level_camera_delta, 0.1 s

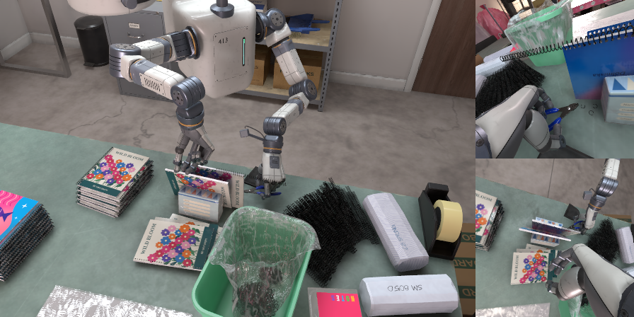R -142 704 756, -40 81 -44, 55 59 60, 18, tips 15 30 124, 24 64 125, 6 63 125, -10 40 66, -21 39 59. L 73 950 900, -28 96 -7, -22 0 98, 20, tips 17 -22 107, 17 -71 108, 6 -44 65, -10 -41 58, -21 -40 52. Camera 977, 0 66 75, 100 0 0

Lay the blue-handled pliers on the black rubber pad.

R500500500t500499500i500500500m500500500r500500500l500500500 L502482516500500500496t499498499i500503499m500499499r499499499l500499499
